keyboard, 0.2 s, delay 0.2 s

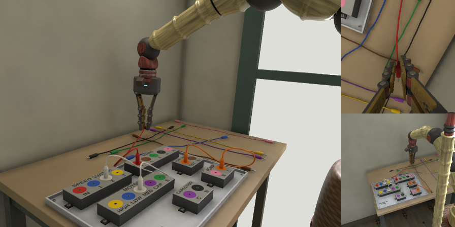R -80 251 899, -1 100 -3, -99 0 16, 9. Camera 316, 1 22 98, 100 -6 0

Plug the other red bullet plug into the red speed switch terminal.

> a6 r30 s25 k3 q14 x4
